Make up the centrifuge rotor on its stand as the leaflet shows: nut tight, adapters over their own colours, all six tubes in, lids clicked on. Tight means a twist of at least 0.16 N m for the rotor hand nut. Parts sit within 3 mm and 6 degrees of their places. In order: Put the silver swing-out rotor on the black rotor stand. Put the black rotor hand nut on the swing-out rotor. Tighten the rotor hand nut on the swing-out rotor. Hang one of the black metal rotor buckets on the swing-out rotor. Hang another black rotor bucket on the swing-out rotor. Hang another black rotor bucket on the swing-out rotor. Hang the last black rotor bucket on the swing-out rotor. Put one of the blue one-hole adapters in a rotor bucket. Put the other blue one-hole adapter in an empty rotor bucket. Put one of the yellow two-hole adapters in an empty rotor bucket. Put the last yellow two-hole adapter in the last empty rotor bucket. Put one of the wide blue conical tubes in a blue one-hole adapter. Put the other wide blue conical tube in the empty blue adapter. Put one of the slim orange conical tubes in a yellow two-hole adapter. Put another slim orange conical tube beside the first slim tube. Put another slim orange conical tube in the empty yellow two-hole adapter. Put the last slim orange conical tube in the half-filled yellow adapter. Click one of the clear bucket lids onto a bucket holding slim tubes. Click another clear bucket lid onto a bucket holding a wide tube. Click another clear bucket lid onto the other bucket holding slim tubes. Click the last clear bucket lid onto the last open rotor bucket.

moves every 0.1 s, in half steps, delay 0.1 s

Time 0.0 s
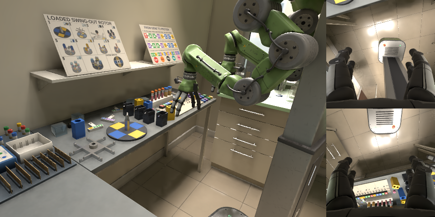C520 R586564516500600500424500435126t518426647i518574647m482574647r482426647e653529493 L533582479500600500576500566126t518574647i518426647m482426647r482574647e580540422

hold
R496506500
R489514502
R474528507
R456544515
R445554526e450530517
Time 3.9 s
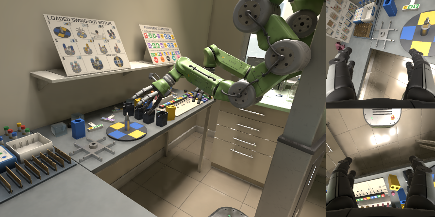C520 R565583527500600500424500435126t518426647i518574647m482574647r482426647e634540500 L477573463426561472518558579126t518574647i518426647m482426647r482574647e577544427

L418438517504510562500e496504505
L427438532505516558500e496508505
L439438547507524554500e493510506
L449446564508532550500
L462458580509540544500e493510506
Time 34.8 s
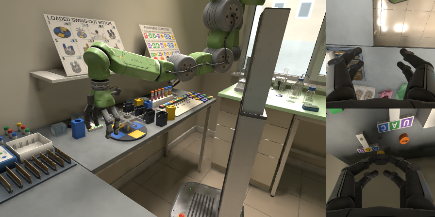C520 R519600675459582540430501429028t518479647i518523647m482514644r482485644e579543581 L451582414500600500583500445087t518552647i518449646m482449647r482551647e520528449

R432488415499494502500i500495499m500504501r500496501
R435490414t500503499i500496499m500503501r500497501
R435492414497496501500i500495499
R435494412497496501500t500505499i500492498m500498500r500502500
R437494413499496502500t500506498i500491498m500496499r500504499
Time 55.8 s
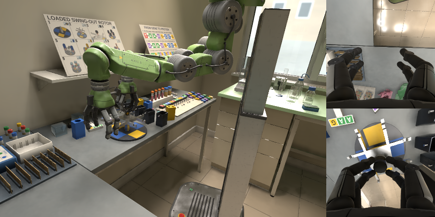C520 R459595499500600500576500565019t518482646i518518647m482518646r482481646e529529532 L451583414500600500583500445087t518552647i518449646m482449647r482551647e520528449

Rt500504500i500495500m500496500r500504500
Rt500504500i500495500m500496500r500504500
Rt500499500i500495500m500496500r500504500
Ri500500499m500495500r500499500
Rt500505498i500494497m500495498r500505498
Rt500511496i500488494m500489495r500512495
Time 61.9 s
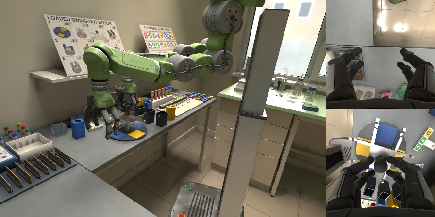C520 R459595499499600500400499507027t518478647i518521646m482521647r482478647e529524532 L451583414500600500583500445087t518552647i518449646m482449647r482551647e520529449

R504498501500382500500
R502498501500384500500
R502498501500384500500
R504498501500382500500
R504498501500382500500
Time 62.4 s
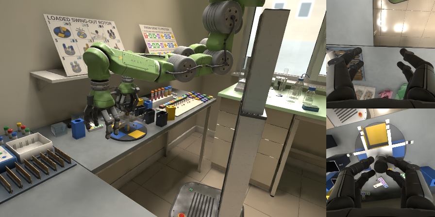C520 R459595499500600500448500415027t518478647i518521646m482521647r482478647e529526532 L451583414500600500583500445087t518552647i518449646m482449647r482551647e520529449

R504498501500384500500
R504498501500384500500
R504498501500382500500
R504498501500384500500
R502498501500384500500
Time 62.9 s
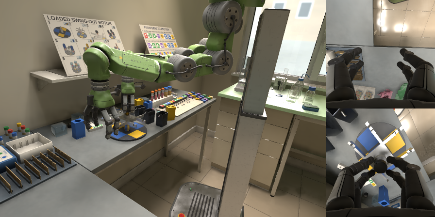C520 R459596499500600500551499414027t518478647i518521646m482521647r482478647e529528532 L451583414500600500583500445087t518552647i518449646m482449647r482551647e520529449

R502498501500382500500
R504498501500384500500
R504496501499384502500
R504498501499384502500
R504498501500382500500
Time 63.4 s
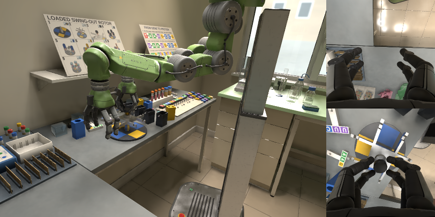C520 R459595499500600500600500505027t518478647i518521646m482521647r482478647e529529532 L451583414500600500583500445087t518552647i518449646m482449647r482551647e520529449

R504498501500384500500
R502498501500414500500
R504500501500460500500
R504498501
R504498501
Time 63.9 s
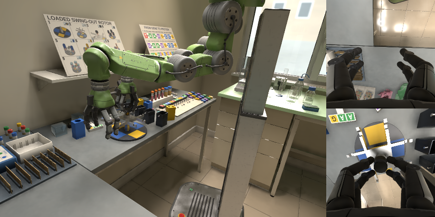C520 R459596499501600500572499570027t518478647i518521646m482521647r482478647e529529531 L451583414500600500583500445087t518552647i518449646m482449647r482551647e520529449

hold
Rt500505500i500495500m500495500r500505500
hold
Rt500505500m500495500r500505500
Rt500505500i500495500m500495500r500505500
Rt500505500i500495500m500495500r500505500
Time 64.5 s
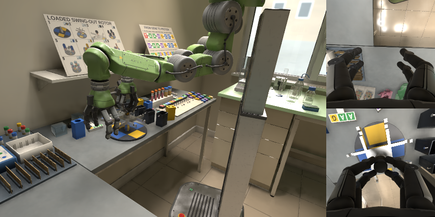C520 R459596499501600500572499570018t518483647i518517647m482516647r482483647e529529531 L451583414500600500583500445087t518552647i518449646m482449647r482551647e520529449

Rt500500499i500498500m500495500r500505500
Rt500499500i500501500m500494500r500505500
Rm500494500r500501500
Rm500493499
Rm500492499r500500499
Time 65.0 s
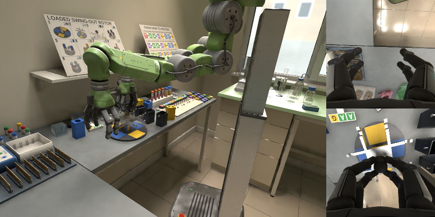C520 R459595499501600500572499570017t519483647i518517647m482511648r482486647e529529531 L451583414500600500583500445087t518552647i518449646m482449647r482551647e520529449

Rt500504498i500494498m500493497r500507497
Rt500510496i500487495m500487493r500515494
Rt500515494i500480492m500480489r500521491
Rt500513495i500484493m500482491r500517492
Rt499509497i500487495m500485494r500513495
Rt499508497
R504496501499530502500
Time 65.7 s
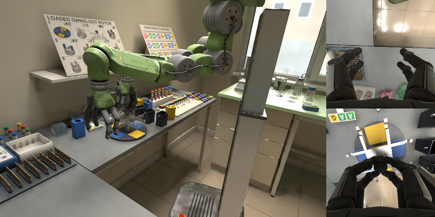C520 R459596499501600500572499569011t519486646i518514646m482509647r482490646e529529531 L451583414500600500583500445087t518552647i518449646m482449647r482551647e520529449

R504496501499576502500m500485493r500513494e498502499
R502496501500606500500
R504496501500616500500t499509496i500486494m500484492r500514493
R503496503500616500500t499510495i500484493m500482491r500516492
R503496503500616500500t499512495i500483492m500481490r500518491
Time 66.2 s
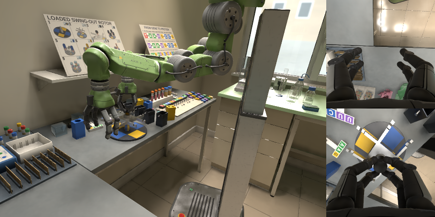C520 R459596499500600500599500486011t519486646i518513646m482509647r482490646e529529532 L451583414500600500583500445087t518552647i518449646m482449647r482551647e520529449

R503496503500618500500i500482492m500480490r500519491
R506496502500618500500
R506496502500616500500
R506496502500616500500
R506496502500616500500
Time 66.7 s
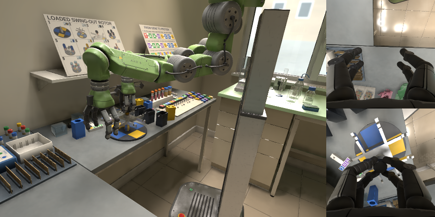C520 R459596499500600500534500406010t519486646i518513646m482509647r482490646e529526532 L451583414500600500583500445087t518552647i518449646m482449647r482551647e520529449

R506496502500616500500
R506496502500618500500
R508496501498618499500
R506496500498616499500
R506496500500616500500
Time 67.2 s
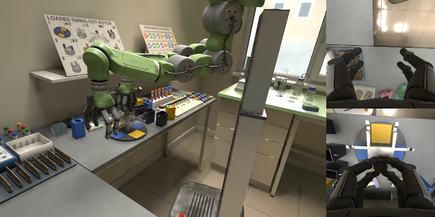C520 R459596499500600500432500426010t519487646i518513646m482509647r482490646e529523532 L451583414500600500583500445087t518552647i518449646m482449647r482551647e520529449

R506496500500616500500
R507496498500616500500
R507496498500616500500
R507496498497618501500
R505496498497616501500
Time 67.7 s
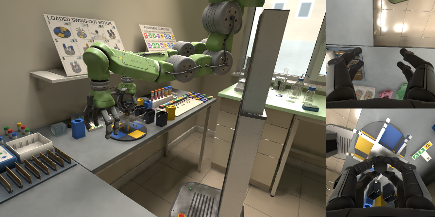C520 R459596499500600500403500526010t519487646i518513646m482509647r482490646e529518531 L451583414500600500583500445087t518552647i518449646m482449647r482551647e520529449

R505496498500616500500
R505496498500618500500
R503496497500616500500
R503496499499616502500
R503496499499616502500
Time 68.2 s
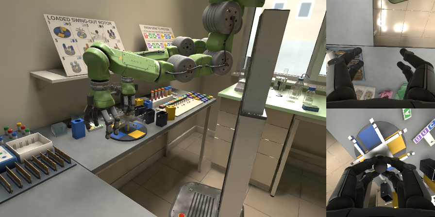C520 R459596499500600501477499597010t519487646i518513646m482509647r482490646e527512530 L451583414500600500583500445087t518552647i518449646m482449647r482551647e520529449

R503496499499588502500
R503496499498540499500
hold
R502496501500500500500
hold
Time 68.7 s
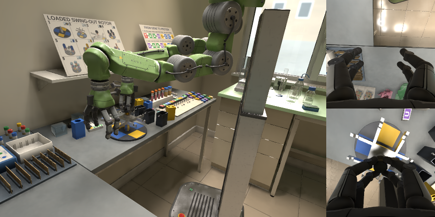C520 R459596499501600500517499599010t519487646i518513646m482509647r482490646e526511530 L451583414500600500583500445087t518552647i518449646m482449647r482551647e520529449

hold
Rt499510496i500485494m500484492r500515493e500506500
Rt499502498i500495497m500496496r500504497
Rt499494500i500505500m500509499r500492500
Rt500492501i500508501m500512500r500489501
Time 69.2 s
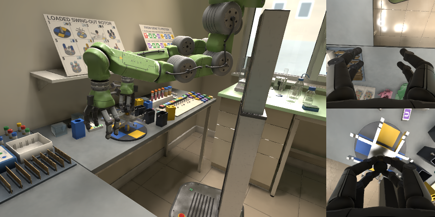C520 R459596499500600501517499599013t519485646i518514646m482511646r482489645e527512530 L451583414500600500583500445087t518552647i518449646m482449647r482551647e520529449

Rt500492501i500509501m500513501r500488501
Ri500507501m500511501r500490501
Rt500499500i500502500m500504500r500496500
Rm500499500r500500501
Rr500502500e502510501 Le496498499
